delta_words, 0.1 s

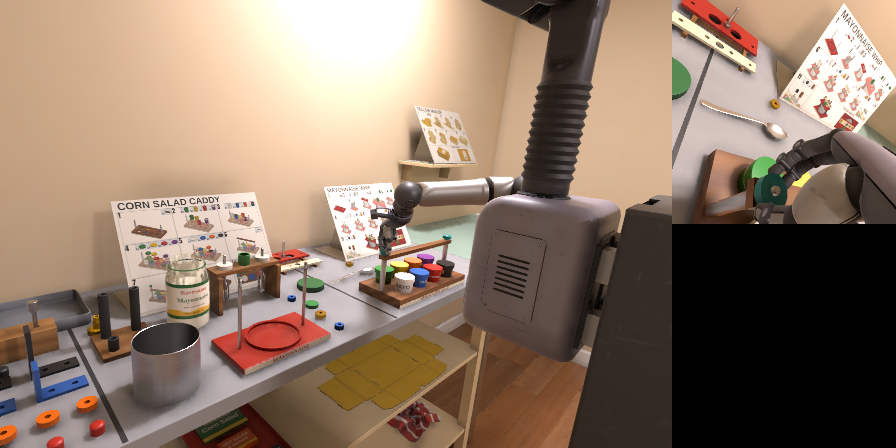R 162 315 1044, -1 100 -1, -15 1 99, 21, tips 11 22 104, 20 56 105, 5 56 105, -8 36 47. Base. Camera 1317, 1 23 97, 100 -6 0

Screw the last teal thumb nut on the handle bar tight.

R away 1 cw 23 close 14t504518494i499491497m500491497r500499501 B500500500
